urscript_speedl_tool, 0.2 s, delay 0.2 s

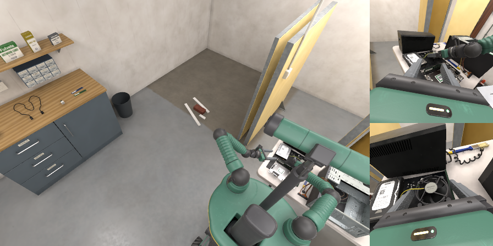R 1023 1508 804, 49 58 65, 80 1 -61, 110. L 724 1380 798, 95 30 12, 13 0 -99, 58. Base. Camera 1545, 0 77 63, 100 -1 0

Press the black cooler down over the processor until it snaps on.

speedl(in_tool([0.003, 0.000, 0.000, 0.00, 0.00, 0.00]), a=5) # right
rq_move(135) # right
speedl(in_tool([0.000, 0.000, 0.000, 0.00, 0.00, 0.00]), a=5) # left
rq_move(119) # left
set_base([0.000, 0.000, 0.00])
